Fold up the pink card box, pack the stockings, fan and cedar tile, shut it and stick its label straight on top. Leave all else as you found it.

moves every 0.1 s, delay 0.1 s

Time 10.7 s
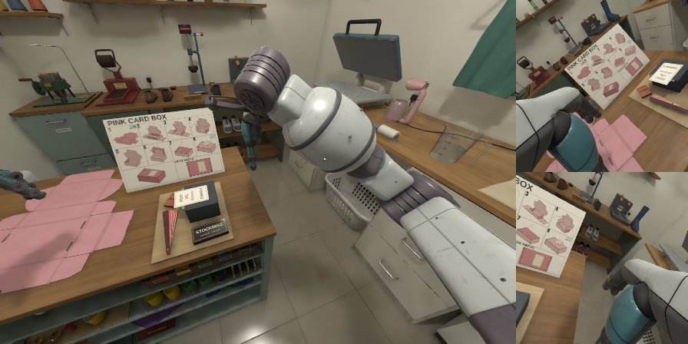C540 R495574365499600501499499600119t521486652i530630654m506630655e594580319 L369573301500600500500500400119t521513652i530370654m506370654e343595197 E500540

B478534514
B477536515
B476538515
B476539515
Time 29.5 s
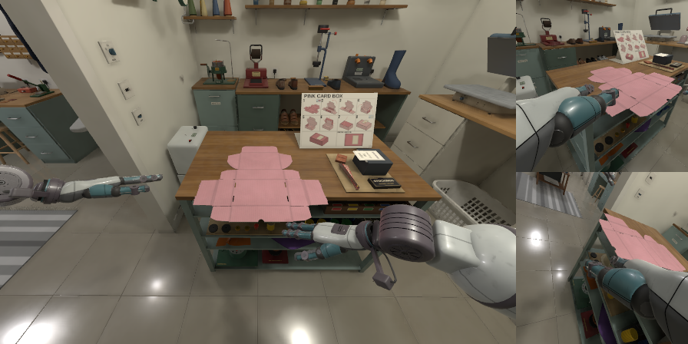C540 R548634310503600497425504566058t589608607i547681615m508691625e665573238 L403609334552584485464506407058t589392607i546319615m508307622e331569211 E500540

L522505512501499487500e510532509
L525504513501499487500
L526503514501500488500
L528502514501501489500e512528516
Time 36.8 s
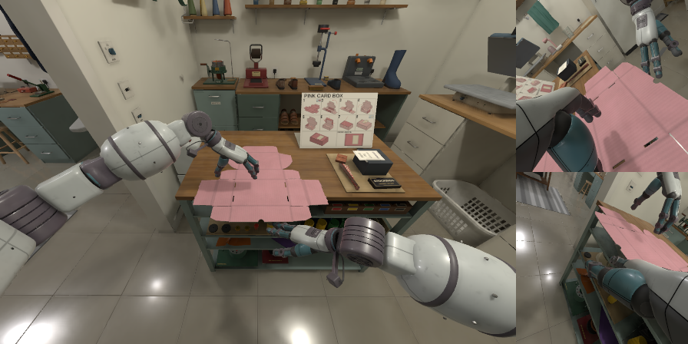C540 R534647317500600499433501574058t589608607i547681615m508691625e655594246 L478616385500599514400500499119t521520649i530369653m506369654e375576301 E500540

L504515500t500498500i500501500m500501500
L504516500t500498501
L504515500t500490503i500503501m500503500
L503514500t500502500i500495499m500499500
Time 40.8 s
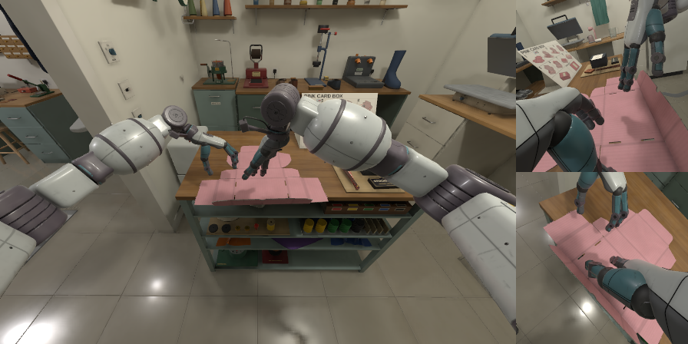C540 R507597351515583447476555580058t589608607i547681615m507691624e609572314 L460612393521594474408511463081t522491653i530391655m506389654e375576301 E500540

R501500500 L477492510487489494500i500498500
L480492508488490495500
L487496505492494497500
hold
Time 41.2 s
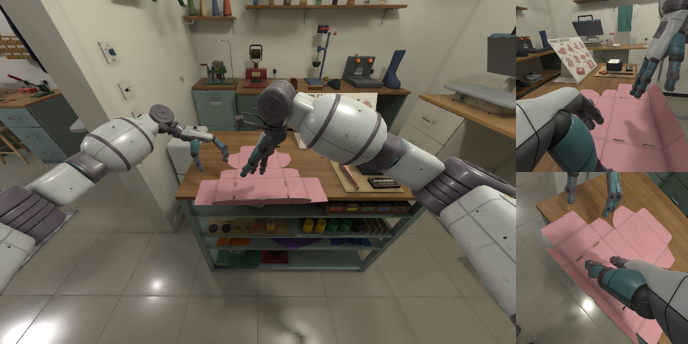C540 R507597351515583447477555580058t589608607i547681615m507691624e607568316 L451608396533586461415510449086t521495653i530389655m506389654e374576301 E500540

hold
hold
hold
hold
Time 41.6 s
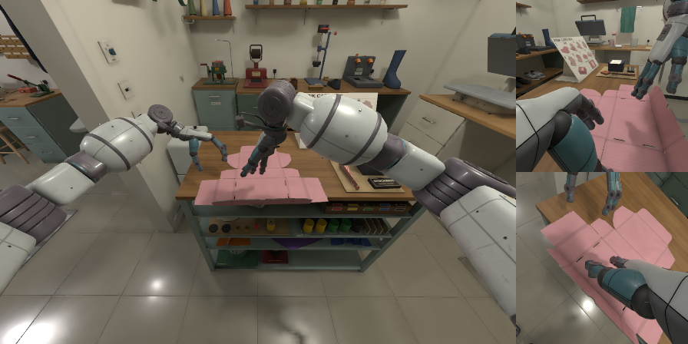C540 R507597351515584447477555580058t589608607i547681615m507691624e607568316 L451608396534585460415510448086t521495653i530389655m506389654e375576301 E500540

Rt504495503i499499502
Rt513462519i494495506m500500499
Rt498416536i488487512m499486507
Rt458383531i487486511m499471511
Rt423390503i490486507m499476503
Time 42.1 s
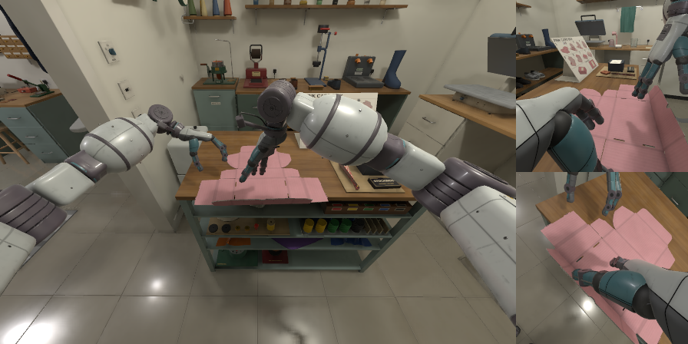C540 R507597351515584447477555580092t599568629i540674623m507687629e607568316 L451608396534585460415510448086t521495653i530389655m506389654e375576301 E500540

Rt439435490i495492504m499491496
Rt468468484m499497496
Rt488486489
Rt499494493
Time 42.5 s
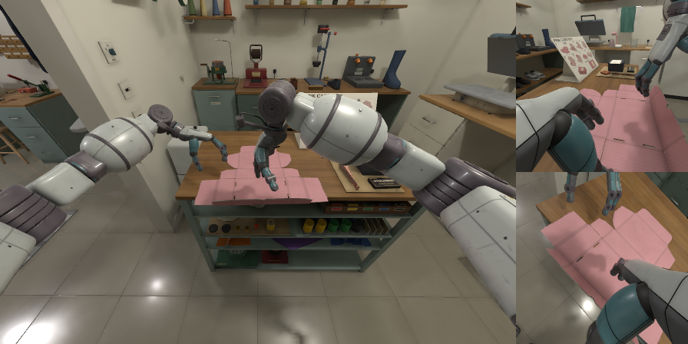C540 R507597351515584447477555580119t527461639i530660631m506663632e607568316 L451608396534585460415510448086t521495653i530389655m506389654e375576301 E500540

Rt496499496m500499500
Rt498500498
hold
R500501501501500500500t500502500i500497502m500498501 L500501500499499500500
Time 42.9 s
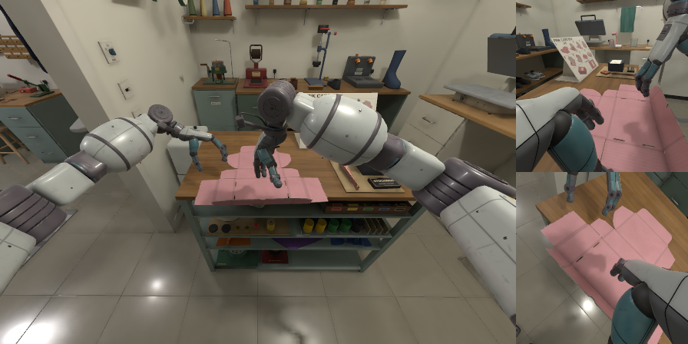C540 R507597351515584447477555580119t522455630i530660631m506660632e607568316 L451608396534585460415510448086t521495653i530389655m506389654e375576301 E500540

R501507506504495502500t500505504i500494506m500495505e508496497 L497502503495495498500e500499500
R503514512507490505500t500507508i500491508m500492508e514499492 L494505507490491495500
R505518516509487507500t500510509i500490509m500490509e517505489 L491506510486489493500
R505520516510486508500t500511509i500489509m500489509 L492508509485488493500
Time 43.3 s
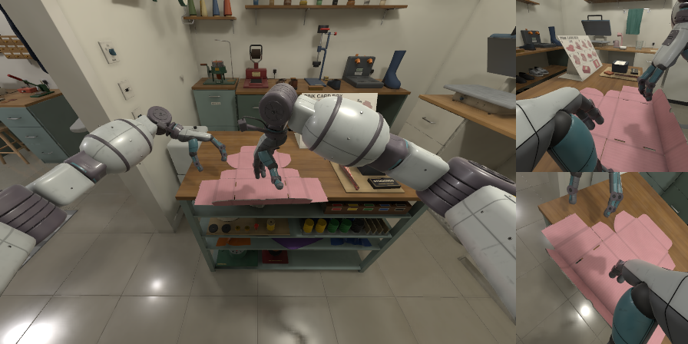C540 R507600354516587452470550581119t522460634i530654636m506655637e610568315 L450609397539581457419508442086t521495653i530389655m506389654e375576301 E500540

R505519516510486508500t500511507i500489508m500489508 L492506509485488493500
R505518516511486508500i500489508m500489508 L492505509486488493500
R505519516511486507500t500505502i500489507m500489507 L492506508486488493500
R505520516510486507500t500503501i500489506m500489506 L492507508486487494500
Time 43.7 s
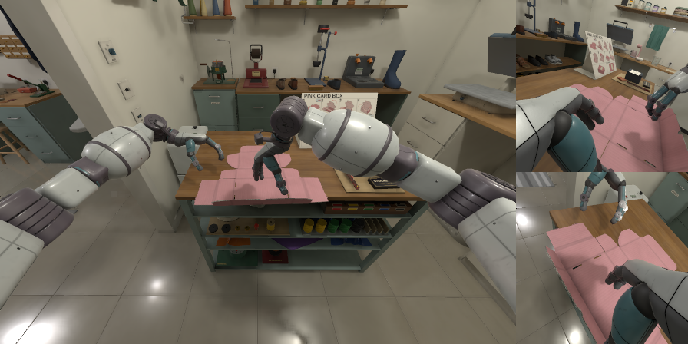C540 R509607361514594468450535579119t522473644i530641647m506641648e616572309 L447610401555566449430503428086t521495653i530389655m506389654e377579301 E500540

R505520517510486508500t500503502i500493503m500495503 L492507508485488494500
R506520517510486508500t500505503i500495502m500496502 L492507508485488493500e499505497
R506520517511486508500t500508505i500498501m500497501 L493508507486488493500
R506520516510487508500 L491507507486487493500
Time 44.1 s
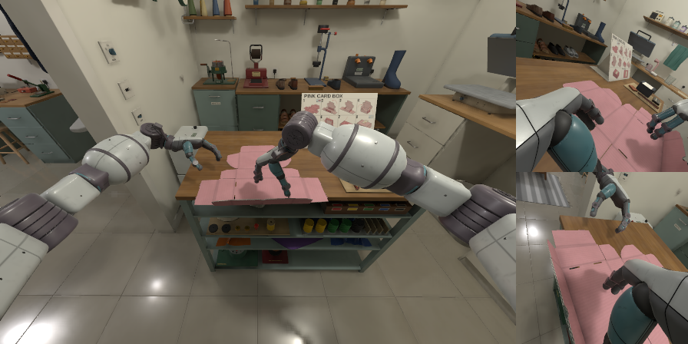C540 R511615369509598484432518571119t522479647i530630653m506632653e621578304 L445612404569549447443492418086t521495653i530389655m506388654e377582301 E500540

R505520516510486508500 L492506507486488493500
R506520515510487507500 L492506507485488493500
R504518510507491505500t500506501i500496501m500498500e507508489 L493507507485488493500
R501514503t500502501i500499500m500500501 L493507507486487493500
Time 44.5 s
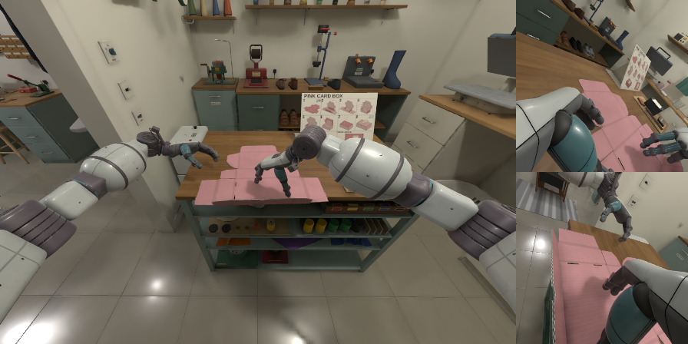C540 R512623376501600499418502557119t521485651i530629654m506629654e626584298 L442614407582531452456480412086t521495653i530389655m506388654e376585298 E500540

R500511498i500501499m500501500 L493506506486488493500
R500511497t500499500i500503499m500501500 L493508505486488494500
R500509498 L495504504491492496500
R501508499
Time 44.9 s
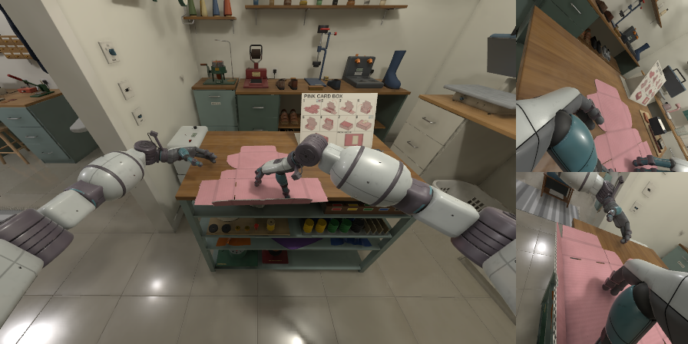C540 R513629376499600501416498554119t521487652i530628654m506630654e627586296 L439616410591514462469465412086t521495653i530389655m506388654e375589295 E500540

R501506498505500500500
R501505497511500500500 L500500500500500500500
R501504496514500500500i500502499
R500504495515500500500t500505501i500499500m500497500
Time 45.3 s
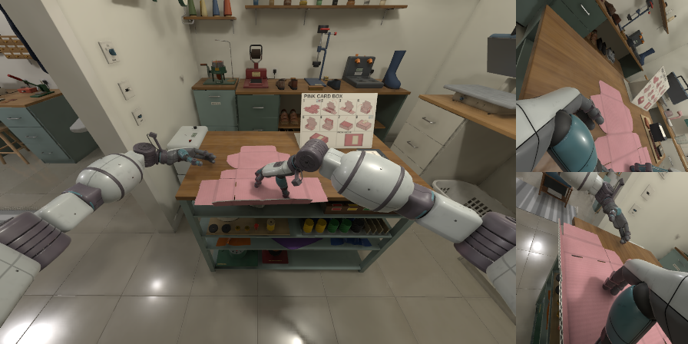C540 R513630376499600508416494554119t522487652i530629653m506630654e628588293 L439617411593511464471463412086t521495653i530389655m506388654e374589294 E500540

R501504495515500500500t500510503i500496502m500496501
R501505496515500501500t500514504i500493503m500495501
R501505497513500502500i500492503
R500506498511499502500t500508502i500497501m500498500
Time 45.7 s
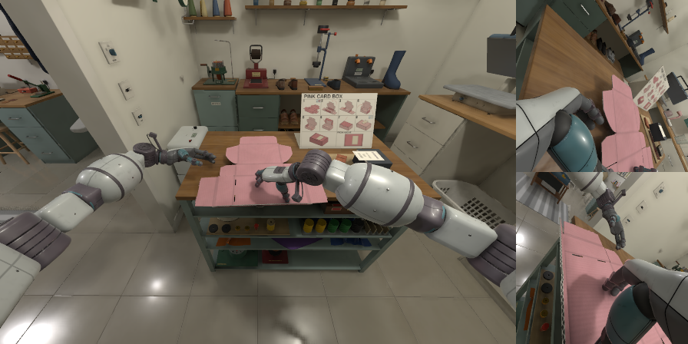C540 R513629375499596528416484552118t521489653i530626655m506627655e632591288 L439616411593511464471463412086t521495653i530389655m506388654e374589294 E500540

R500506500508499501500t501504501i500501500m500501500
Rt501502501i500503499
Rt501502501i500503499
Rt501501501i500504499m500502500
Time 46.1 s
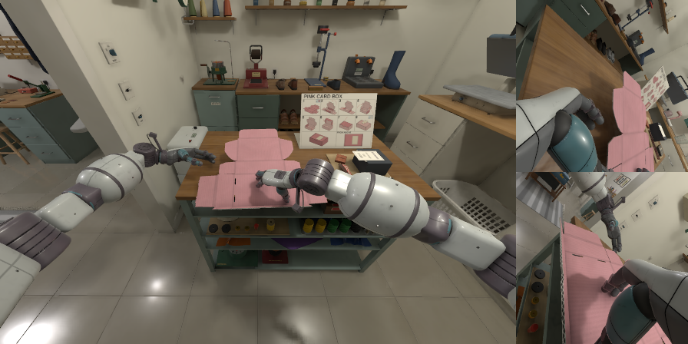C540 R513629374499593538416479550115t521489653i530623656m506627655e634593284 L439616411593511464471463412086t521495653i530389655m506388654e374589294 E500540

Ri500505499
Rt501501501
Rt501500500i500503499 L501502502
hold
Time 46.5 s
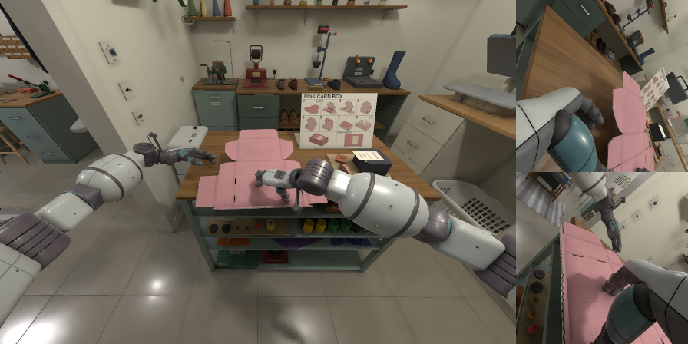C540 R513629374499592538416479550118t521488652i530625655m506627655e634593284 L439616411593511464471463412086t521495653i530389655m506388654e374589294 E500540

L501502502
hold
hold
R501507502503500502500
R501507501506499502500
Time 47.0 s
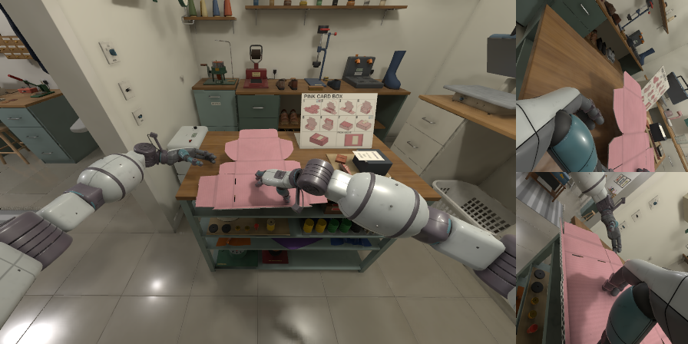C540 R513629374499592538416479550119t521487652i530626655m506628655e634593284 L439617411593511464471463412086t521495653i530389655m506388654e374589295 E500540

R501508500507499501500m500501500
R501509501507499501500
R501509502505500502500
hold
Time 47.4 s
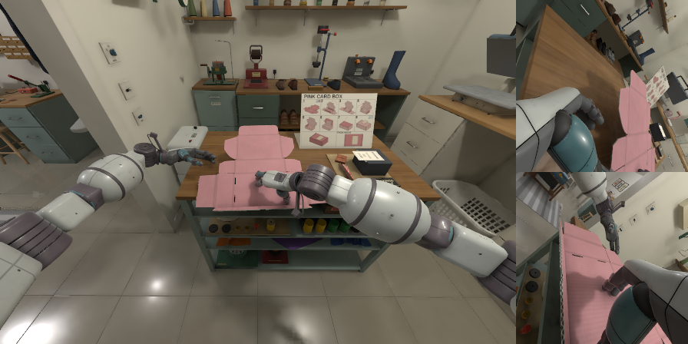C540 R513629374499589545416475548119t521486652i530626655m506628655e634596282 L439617411593511464471463412086t521495653i530389655m506388654e374589295 E500540

hold
hold
L517502503499500500500
L534503504e507502505
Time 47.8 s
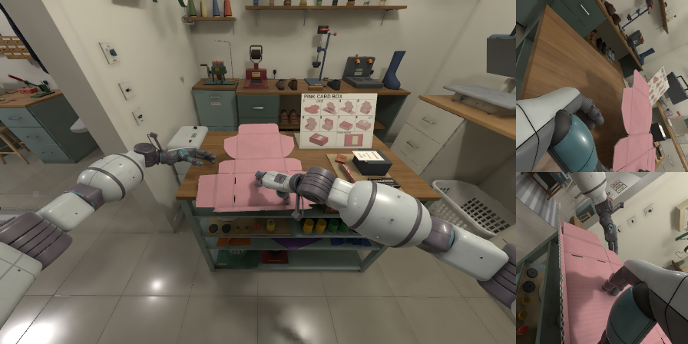C540 R513629374499588547417473548119t520486652i530626655m506628655e635596281 L439617411593511464471463412086t521495653i530389655m506388654e375590295 E500540

L544504503e508503506
Re502499498 L542504503
L541505503
L540504503500500500500
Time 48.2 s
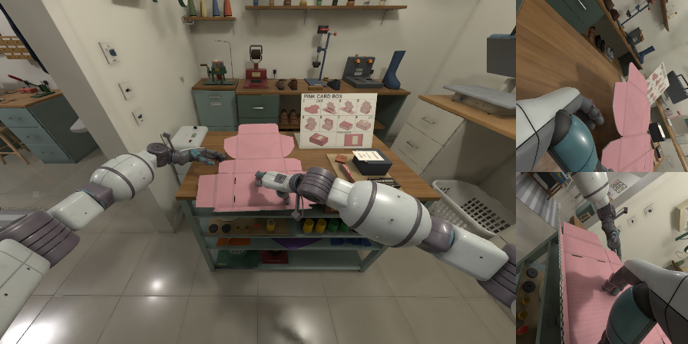C540 R513629374499588547417473548119t520486652i530626655m506628655e635596281 L456618412593511464470462412086t521495653i530389655m506388654e379591297 E500540

L541504503
R501509504500499501500 L538504503
R501508505495499501500 L524504503500500500500
R501508506490499501500 L509504502501501501500
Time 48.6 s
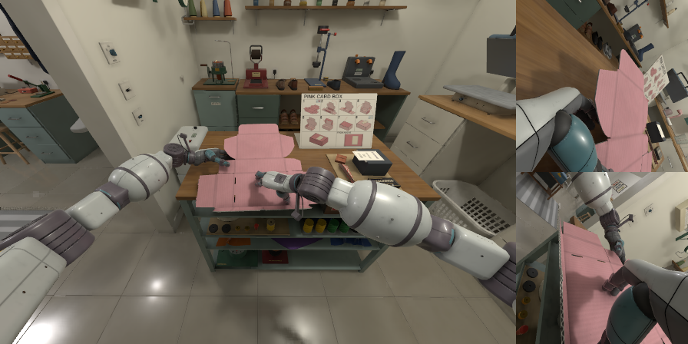C540 R512629374499589546416474548119t521486652i530626655m506628655e634595283 L471619413592511464470462412086t521495653i530389655m506388654e384594300 E500540

R501507507487499502500 L499504502502501501500
R501506507486499502500 L499504502502502501500
R501506507484500501500 L500503501502503500500
R500507507483500500500 L500502500502504500500
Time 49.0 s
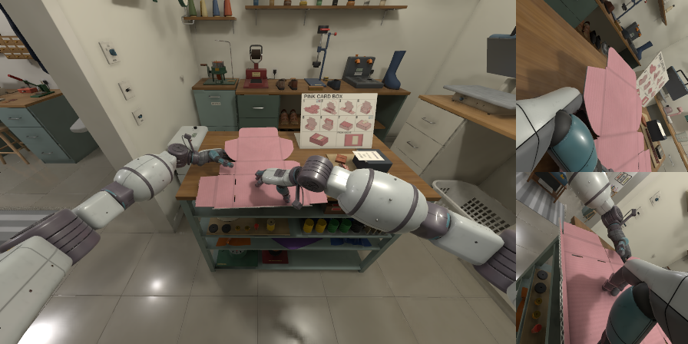C540 R513629375499595532416482552119t521487652i530626655m506628654e633591287 L472620413592513462469464412086t521495653i530389655m506388654e385594300 E500540

R500506507482500499500 L499503500502504500500
R499506506482500498500 L498502500503504501500e503496505
R499506505483500495500 L499501500
R498506503485500492500 Li500502500
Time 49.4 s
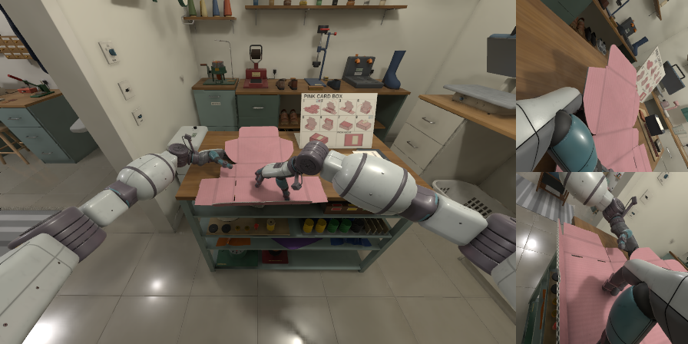C540 R513630376500600507416496554119t522488652i530626655m506628654e627586296 L471621412589515457464467413087t521495653i529387655m506388654e387593302 E500540

R498504502488501491500e481488522
R498506501491501491500t500499500
R500508500494500493500i500502499m500502501 Li501503500
hold
